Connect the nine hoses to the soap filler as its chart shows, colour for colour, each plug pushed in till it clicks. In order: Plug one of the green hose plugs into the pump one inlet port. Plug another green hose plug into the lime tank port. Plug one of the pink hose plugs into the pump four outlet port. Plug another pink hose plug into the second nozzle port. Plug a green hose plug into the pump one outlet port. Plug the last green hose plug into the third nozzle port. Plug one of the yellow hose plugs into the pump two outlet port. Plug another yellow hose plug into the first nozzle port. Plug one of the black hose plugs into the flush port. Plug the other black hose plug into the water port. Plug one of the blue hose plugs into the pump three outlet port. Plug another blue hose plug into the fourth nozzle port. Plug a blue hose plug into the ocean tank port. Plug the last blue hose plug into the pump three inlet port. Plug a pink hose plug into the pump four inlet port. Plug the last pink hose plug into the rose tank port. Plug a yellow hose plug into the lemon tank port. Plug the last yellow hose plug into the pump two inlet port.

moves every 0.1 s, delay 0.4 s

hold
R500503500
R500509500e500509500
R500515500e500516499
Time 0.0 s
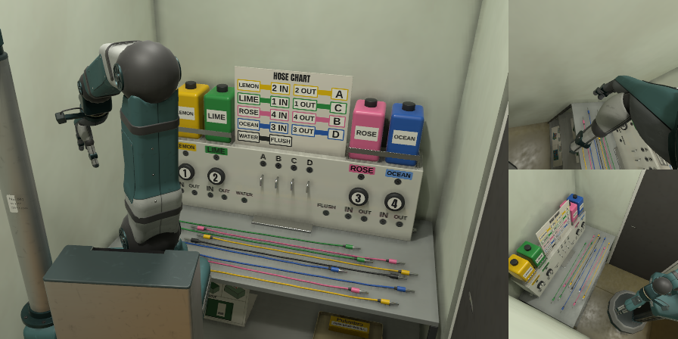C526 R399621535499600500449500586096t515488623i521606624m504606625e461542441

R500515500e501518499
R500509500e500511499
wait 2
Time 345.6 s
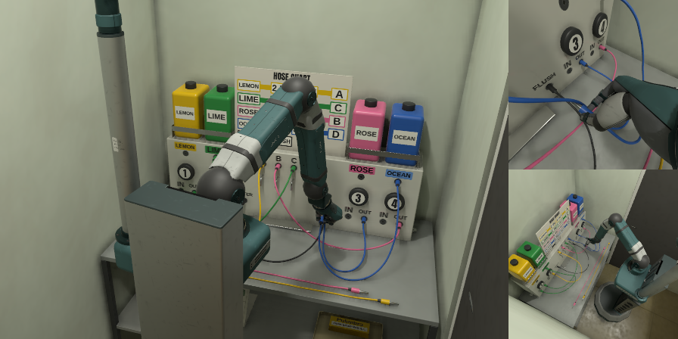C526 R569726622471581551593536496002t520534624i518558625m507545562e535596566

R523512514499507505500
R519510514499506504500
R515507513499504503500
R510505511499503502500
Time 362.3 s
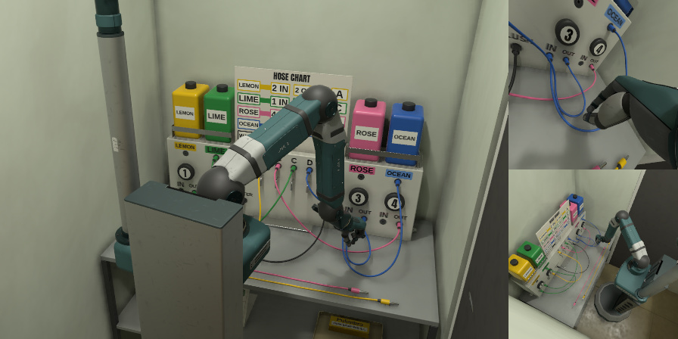C526 R585727588507599513584487552000t515538624i516556625m506544573e545593552

R496518479484483486500
R496518481485484487500
R498517483486486488500
R499517485487487489500
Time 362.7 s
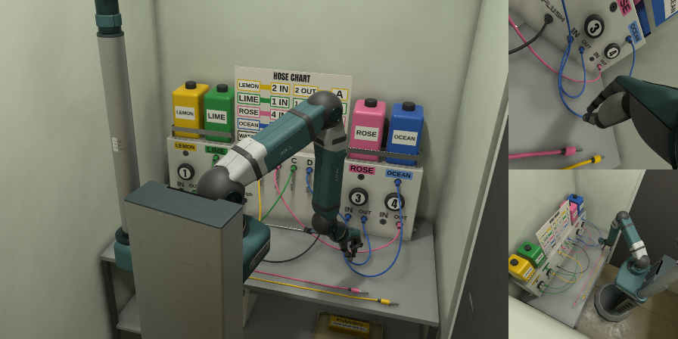C526 R584733577528596496564484575000t515538624i516556625m506544574e549598551

R500518486488488489500
R500519488488489490500
R500518491490491491500
R501515494493493493500
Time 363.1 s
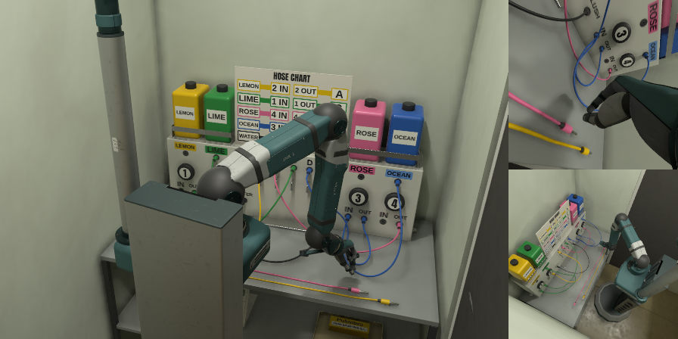C526 R584740569547587485545491589000t515538624i516556625m506544574e552606552

R501509496496496496500
hold
R501500500500500499500
R500500500
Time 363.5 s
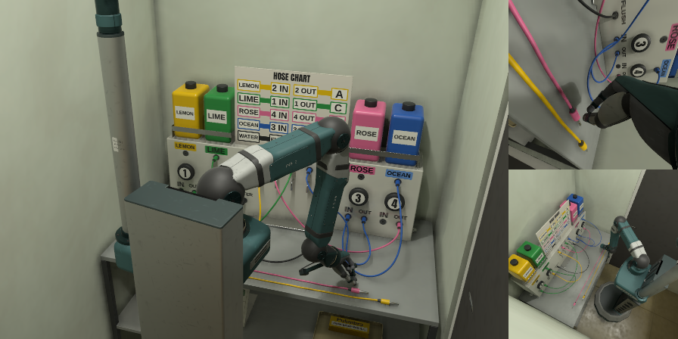C526 R585746565560578481531499595000t515538624i516556625m506544574e555616552

hold
Rt500493500i499506500
Rt500489500i499511500
hold
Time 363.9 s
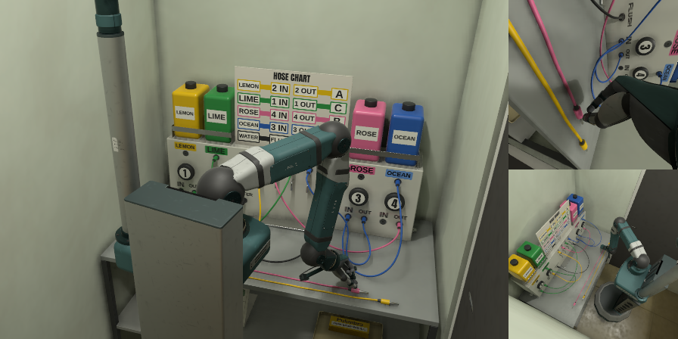C526 R585747565562576481530500595000t515538624i516556625m506544574e555617552

R500500500500500501500
R500501500
R500504500501501501500t500499500
R500508500
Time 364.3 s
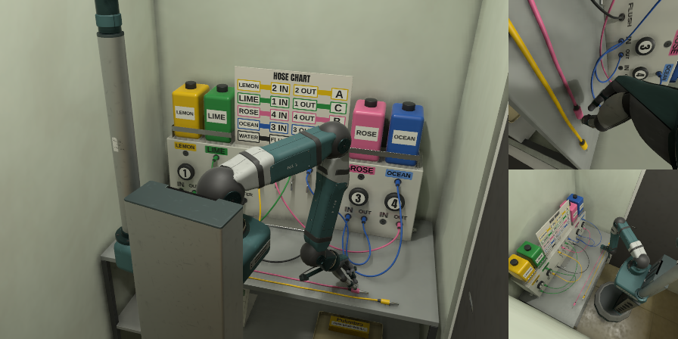C526 R585747565562576481530500595010t515529625i515564625m506544574e555617552

R500510500
R500510500
R500510500
R500509500
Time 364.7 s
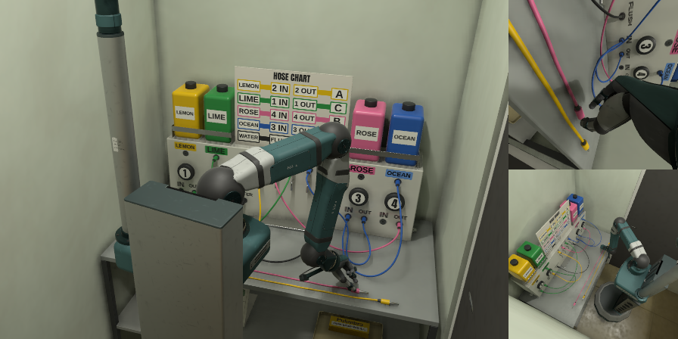C526 R585749565560577481531499595013t515527624i515567625m506544574e555618552

R500506501
hold
hold
hold
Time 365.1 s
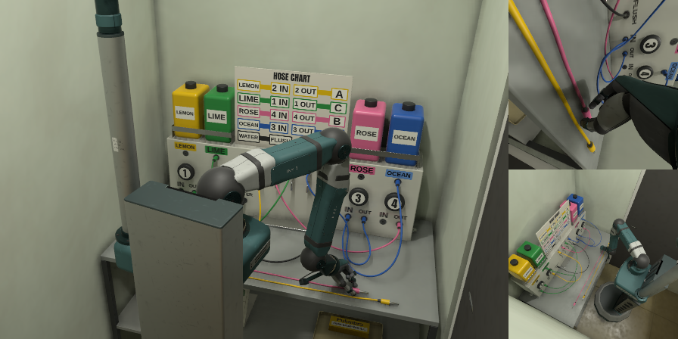C526 R585753565560577481531499595013t515527624i515567625m506544574e556622552

R500501500t501506500i500496500
R500501499
Ri500496500
Rt501506500i500495500
Rt501505500
Rt501505500i501495500
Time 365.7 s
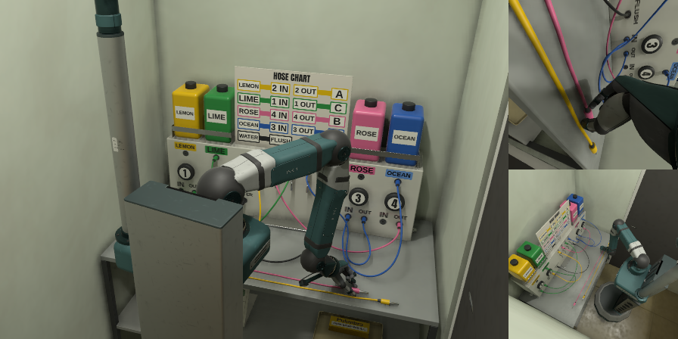C526 R585753565560577481531499595011t514528625i515565625m506544574e556623552

Rt501501500i500497500
Rt502510497i502489497m500500499
Rt503520492i504480492m500500497
Rt503526489i505473488
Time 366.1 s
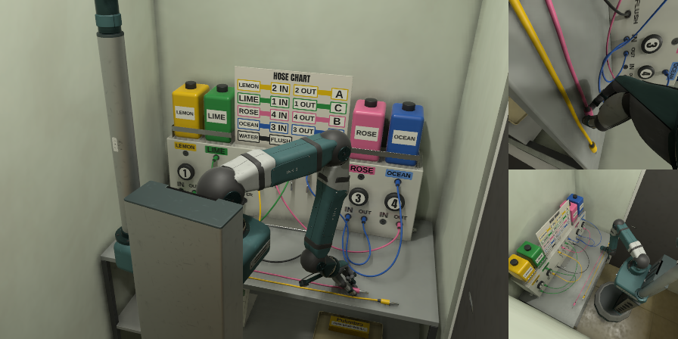C526 R585753565561577481531499595005t514534625i515562626m506544574e556623552

Rm500500497
Rm500500497
Rm500500497
R499499500499499501500t504524490m500500497
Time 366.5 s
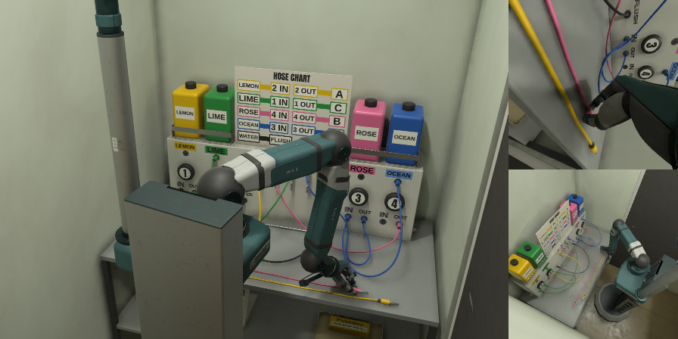C526 R585753565561577481531499595001t515536624i516561626m506544573e556623552

R501492502497497500500
R504484507494494498500m500500497
R507477512491490496500t502516494i502481493m500500497
R508476515488487496500t501511497i501487496m500500497
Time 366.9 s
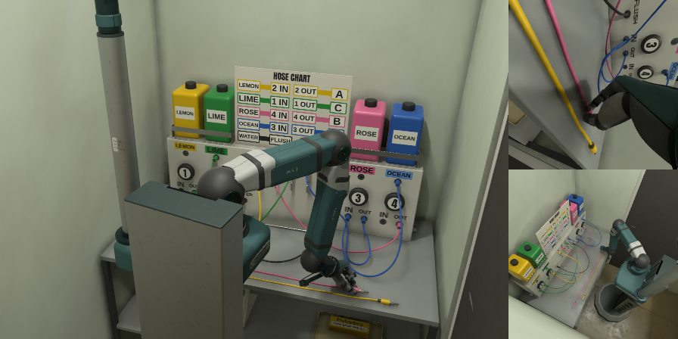C526 R585753565561577481531499595001t514536624i516561626m506544569e556622552

R509476517487486496500t502511497m500500497
R510478518487486496500
R510479517488486496500t502512496m500501498
R510481517488486495500
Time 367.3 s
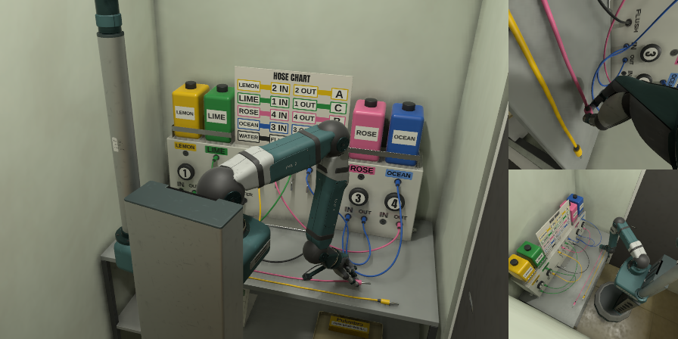C526 R588745569567572480519510598002t514536624i515561626m506544565e553614553

R510482516488486495500
R509483516488486495500
R509484515488486495500
R509485515488486495500
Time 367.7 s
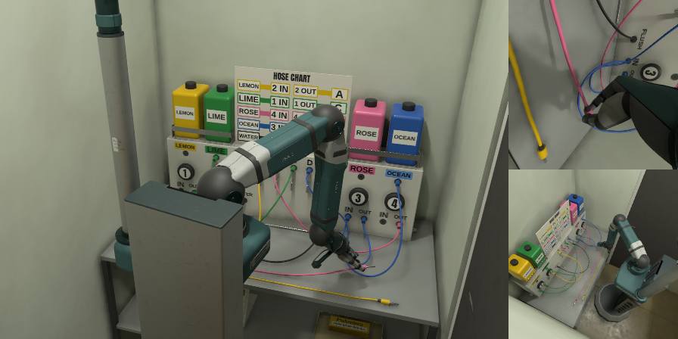C526 R592736576575564482501527596003t515535624i515561626m506545563e549604555

R509487514488486495500t501512496
R509488514489486494500
R510489513489486494500
R511488515489486493500
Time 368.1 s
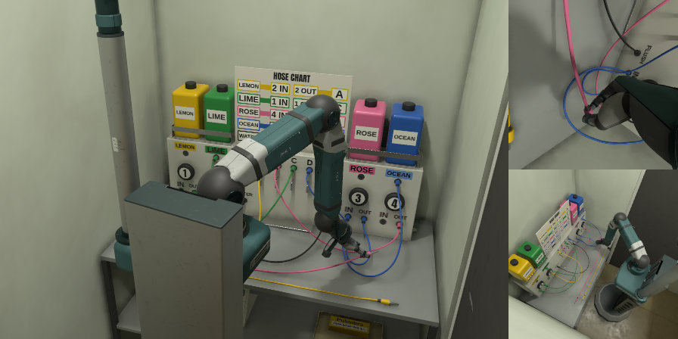C526 R596729583583555488484543589003t515535624i515561626m506545563e546599555

R514486518489485493500
R517484522489485494500
R519484524488486495500
R518486525488486497500i502486495
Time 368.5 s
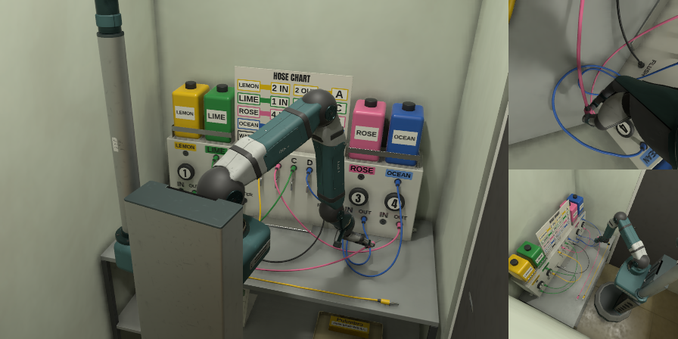C526 R600724589589546497472558576003t515535624i515561626m506545563e544596556

R516488524488486497500t501515495i503483494
R515492523488485497500t501517494i503481493
R514497523488485497500t501519493i503480492
R514504524489485496500t500512496i502487495
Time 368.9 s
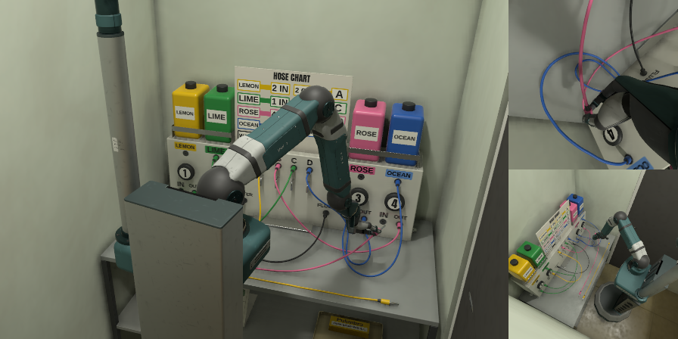C526 R607718599591539509463572559003t515535624i515561626m506545563e543594556

R514512526490484495500
R513520526491485495500
R512526525493486495500t501513496i503485495
R510529523494488495500t501516495i503482494
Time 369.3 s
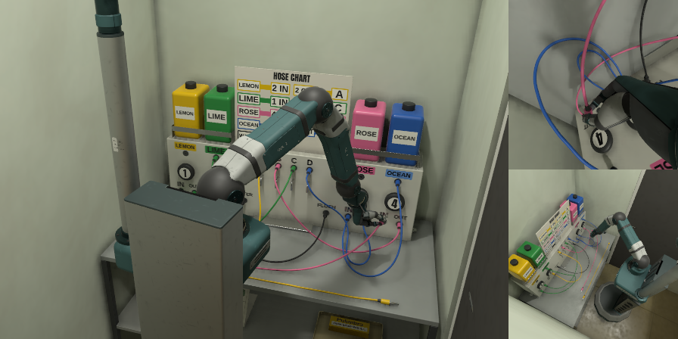C526 R613716609590537522457582537002t515535624i515560626m506545563e543597559

R507529520496490495500t501519493i503480492
R505527516498492495500t502521492i504477491
R504523513499494496500t502524490i505475489
R503520510499496497500t502525489i503474488
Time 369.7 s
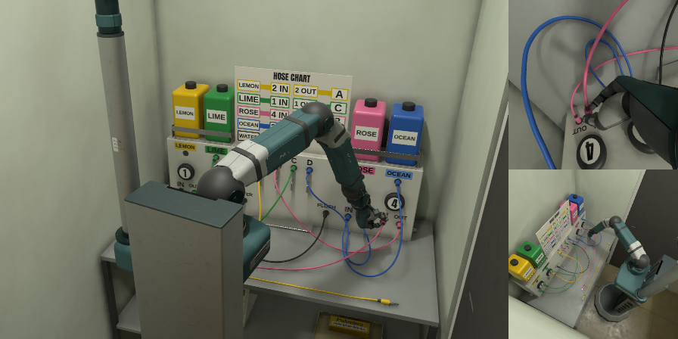C526 R618726620587534536458589519003t515535624i516561626m506545563e545611563

R501517508500497498500t505524490
R500513506500498498500t508521492i502478490
R500506504t506515496i501485495
R500502501500499499500t505512497i500488496
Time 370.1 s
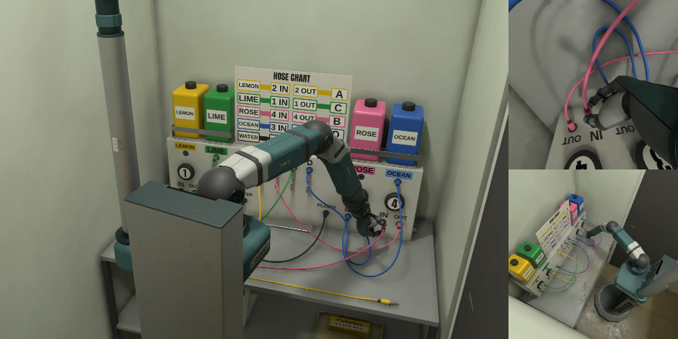C526 R620736626585530543461591513001t511536624i518560626m506545563e546623565

hold
R500500500t503513496
Ri502487496
hold
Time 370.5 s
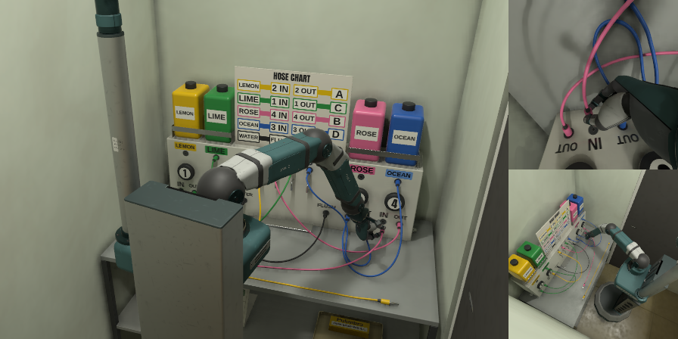C526 R620739628585529545463592512002t513535624i516560626m506545563e546628566

hold
hold
hold
hold
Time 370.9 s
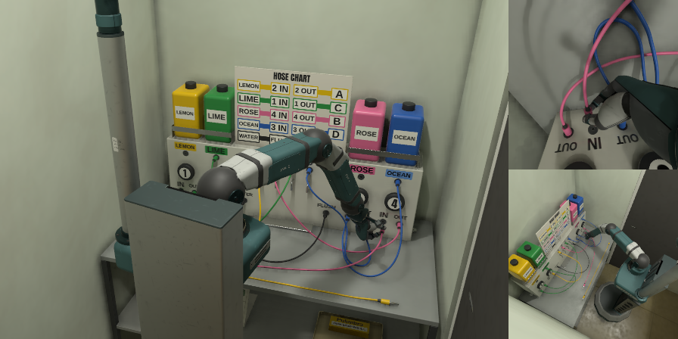C526 R620739628585528545463592512003t514535625i515561626m506545562e546628566

hold
hold
hold
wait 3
R501498504499500502500t502515495i503484495
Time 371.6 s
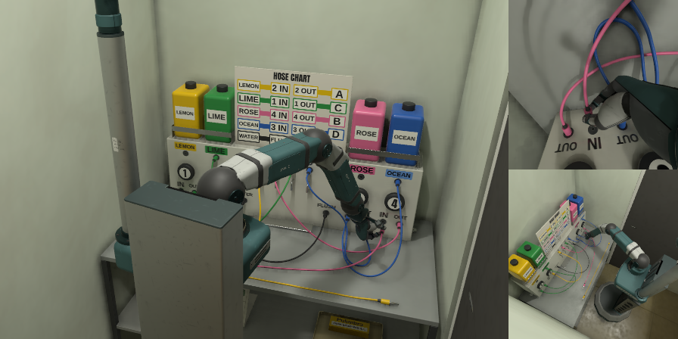C526 R620739628585528545463592512003t515535625i515561626m506545562e546628566

R501496507498500503500t502517494i503483494
R501497506i503482494
R501499503499500501500
Rt502517494
hold
R500500499
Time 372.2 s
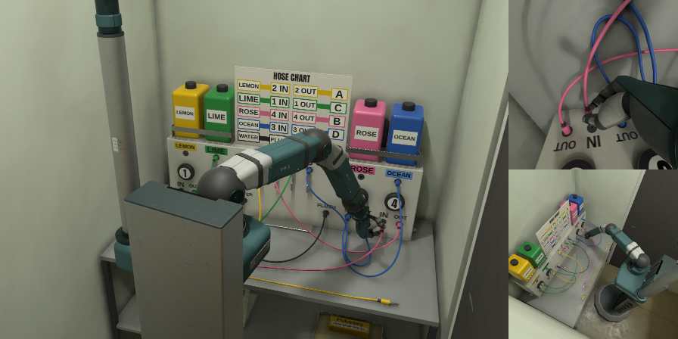C526 R621738630584531545460591510002t515536624i516561626m506545562e545628566

hold
hold
hold
hold
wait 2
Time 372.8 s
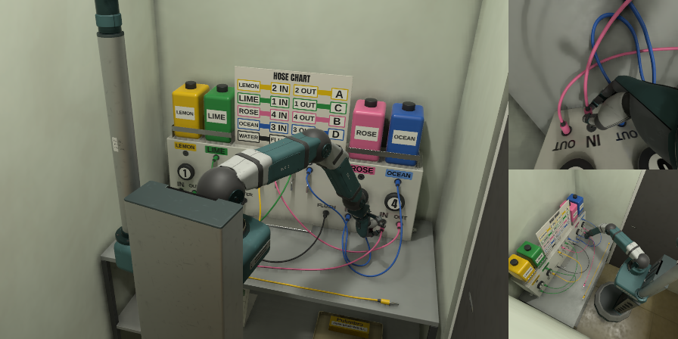C526 R621738630584532544460591510002t515536624i516561626m506545562e545628566

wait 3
R500500500500498498500
R500500500499497497500
R500501500499497498500
Rt502521492i503478491
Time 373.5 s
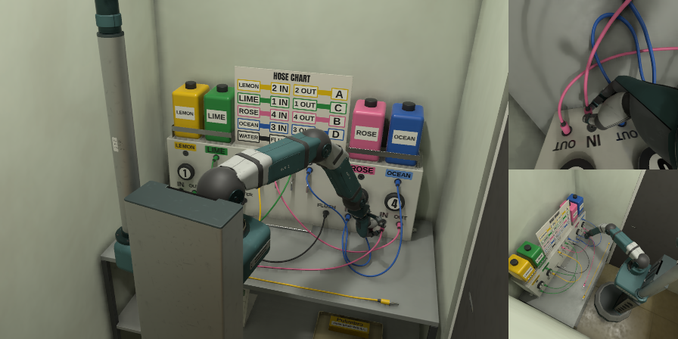C526 R621738630584532544460591510002t515536624i516561626m506545562e545628566

Rt503524490i504475489
Rt503527488i505472487
Rt504530486i506470485
Rt504533484i506467483
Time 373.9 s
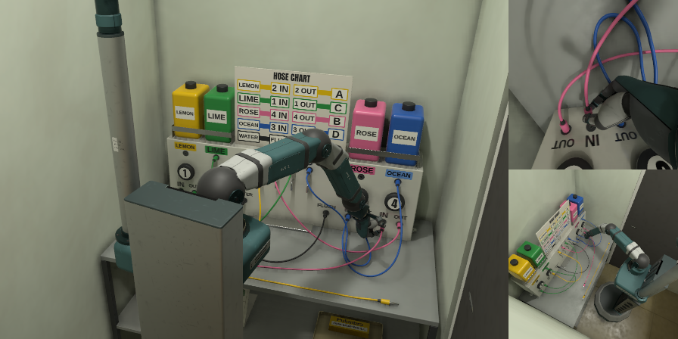C526 R621738630583530547462592508002t515536624i516561626m507545562e545628566

Rt505534483i506465481
hold
hold
hold
